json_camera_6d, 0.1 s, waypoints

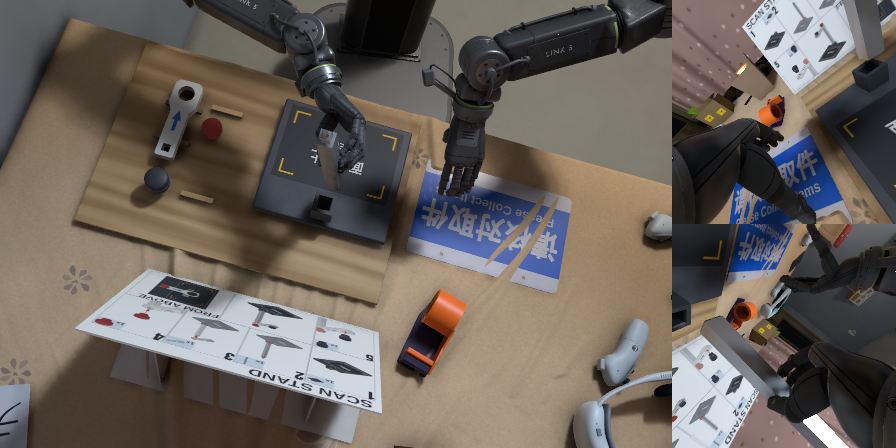R -4 -94 1020, -28 94 -21, 96 28 -2, 16, tips 14 24 104, 21 53 105, 4 53 105, -10 52 102, -23 49 92. L 191 -104 1153, -9 30 95, 8 -95 31, 81, tips 13 10 103, 18 -89 104, 3 -90 105, -11 -90 102, -24 -88 86. Base. Camera 1164, 9 -30 -95
{"right": {"position": [-0.004, -0.094, 1.020], "rotation": [-0.043, 0.202, 0.978, 0.958, 0.285, -0.017], "gripper": 0.016, "thumb": [0.014, 0.024, 0.104], "index": [0.021, 0.053, 0.105], "middle": [0.004, 0.053, 0.105], "ring": [-0.010, 0.052, 0.102], "little": [-0.023, 0.049, 0.092]}, "left": {"position": [0.191, -0.104, 1.153], "rotation": [-0.992, -0.107, -0.060, 0.084, -0.948, 0.306], "gripper": 0.081, "thumb": [0.013, 0.010, 0.103], "index": [0.018, -0.089, 0.104], "middle": [0.003, -0.090, 0.105], "ring": [-0.011, -0.090, 0.102], "little": [-0.024, -0.088, 0.086]}, "base": [0.000, 0.000, 0.000]}

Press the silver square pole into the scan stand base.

{"right": {"position": [-0.005, -0.077, 1.041], "rotation": [-0.075, 0.296, 0.952, 0.961, 0.277, -0.010], "gripper": 0.001, "thumb": [0.015, 0.059, 0.087], "index": [0.017, 0.034, 0.097], "middle": [0.004, 0.043, 0.101], "ring": [-0.010, 0.047, 0.101], "little": [-0.023, 0.049, 0.091]}, "left": {"position": [0.192, -0.104, 1.153], "rotation": [-0.992, -0.107, -0.060, 0.084, -0.948, 0.307], "gripper": 0.081, "thumb": [0.013, 0.010, 0.103], "index": [0.018, -0.089, 0.104], "middle": [0.003, -0.090, 0.105], "ring": [-0.011, -0.090, 0.102], "little": [-0.024, -0.088, 0.086]}, "base": [0.000, 0.000, 0.000]}
